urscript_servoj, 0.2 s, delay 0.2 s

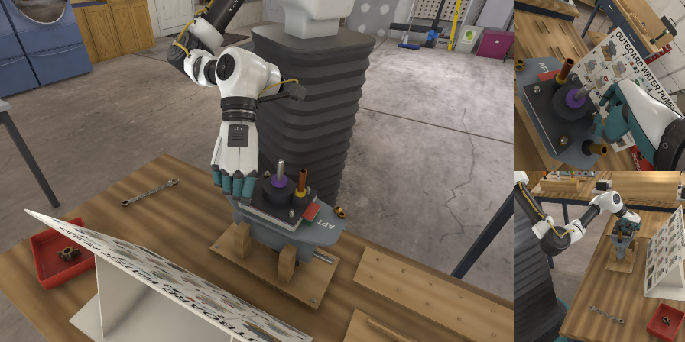R joints -6 45 110 20 -72 46, 424 -461 202, 0 0 -100, 87 -50 0, 8, tips 17 31 106, 18 64 108, 7 44 74, -10 40 66, -22 39 60. Torso joints 450. Base. Camera 781 -631 562, -70 38 -61, 47 88 1
servoj([-0.0967, 0.7939, 1.9187, 0.3424, -1.2539, 0.8089])
rq_move(234)
set_thumb([0.017, 0.031, 0.106])
set_index([0.018, 0.064, 0.108])
set_middle([0.007, 0.044, 0.074])
set_ring([-0.010, 0.040, 0.066])
set_little([-0.022, 0.039, 0.060])
set_torso([0.450])
set_base([0.000, 0.000, 0.0000])

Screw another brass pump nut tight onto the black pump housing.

servoj([-0.1329, 0.8111, 1.9491, 0.3390, -1.2488, 0.8408])
rq_move(231)
set_thumb([0.018, 0.030, 0.107])
set_index([0.018, 0.063, 0.107])
set_middle([0.007, 0.044, 0.073])
set_little([-0.021, 0.039, 0.060])
set_base([0.000, 0.000, 0.0003])
